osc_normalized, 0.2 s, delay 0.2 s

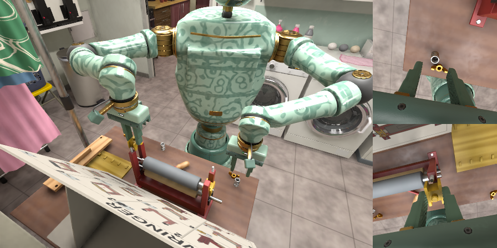R 470 -261 214, -1 1 -100, -34 -94 0, 25. L 455 80 91, 1 1 -100, -34 -94 -1, 41. Base. Camera 868 -64 619, -77 -8 -64, -11 99 1

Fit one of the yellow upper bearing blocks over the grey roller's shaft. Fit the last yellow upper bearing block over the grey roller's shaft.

[-0.003, -0.002, -0.132, 0.000, 0.000, 0.000, 0.72, 0.000, 0.000, 0.000, 0.000, 0.000, 0.000, 0.25, 0.000, 0.000, 0.000]
